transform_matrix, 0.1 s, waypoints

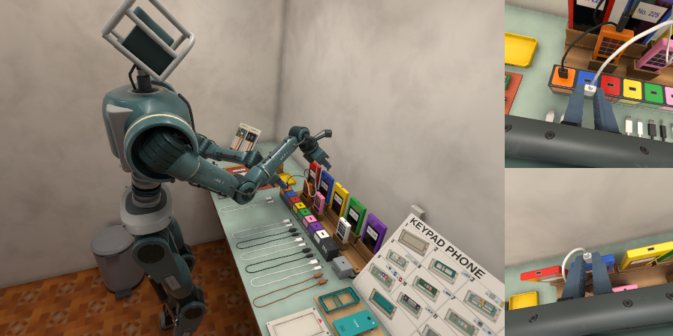R 676 -77 1038, 69 -2 -72, -2 -100 0, 11. L 529 4 917, 71 -1 -70, -4 -100 -2, 15. Base. Camera 46 -884 1584, 30 81 -51, 94 -34 3
right matrix: 0.719 -0.021 0.694 0.676 -0.015 -1.000 -0.015 -0.077 0.694 0.001 -0.720 1.038; gripper: 0.011
left matrix: 0.704 -0.036 0.709 0.529 -0.040 -0.999 -0.011 0.004 0.709 -0.020 -0.705 0.917; gripper: 0.015
base: 0.000 0.000 0.000

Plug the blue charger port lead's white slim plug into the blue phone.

right matrix: 0.713 -0.022 0.701 0.681 -0.014 -1.000 -0.017 -0.077 0.701 0.002 -0.713 1.037; gripper: 0.000
left matrix: 0.704 -0.028 0.710 0.544 -0.024 -1.000 -0.016 0.004 0.710 -0.006 -0.704 0.912; gripper: 0.000
